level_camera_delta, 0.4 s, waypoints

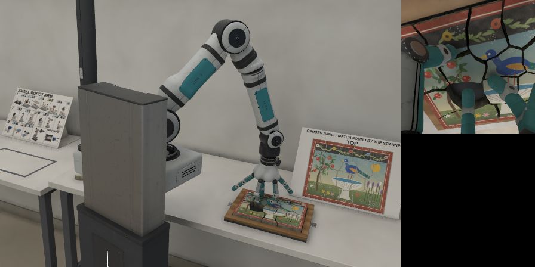R 283 698 1264, 0 100 1, 0 1 -100, 53, tips 0 -35 147, 112 -37 129, 20 28 147, -20 28 147, -113 -37 129. Base. Camera 746, 2 33 94, 100 -5 0

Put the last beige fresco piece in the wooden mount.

R500497500504451496503t500498500i500500500m501501500r499501500l500500500 B500500500
